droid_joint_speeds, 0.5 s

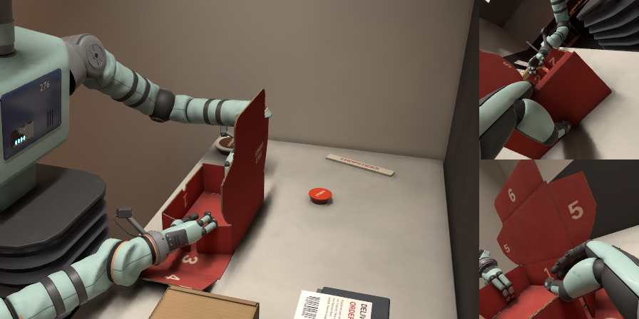R joints 26 32 -46 109 33 -8 75, 432 45 870, -4 98 -21, 97 9 23, 11, tips 16 31 103, 18 55 105, 5 55 105. L joints 23 50 -9 94 133 -101 -42, 432 263 821, -1 -27 -96, 1 96 -27, 7, tips 12 -31 102, 14 -50 103, 3 -51 103. Torso joints 212. Base. Camera 783 -838 1467, -26 86 -44, 96 29 0

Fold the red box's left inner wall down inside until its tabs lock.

[0.00, 0.00, 0.00, 0.00, 0.00, 0.00, 0.00, 0.79, 0.000, 0.000, 0.000, 0.000, 0.000, 0.000, 0.000, 0.000, 0.000, 0.00, 0.00, 0.00, 0.00, 0.00, 0.00, 0.00, 1.00, 0.000, 0.000, 0.000, 0.000, 0.000, 0.000, 0.000, 0.000, 0.000, 0.000, 0.000, 0.000, 0.000]
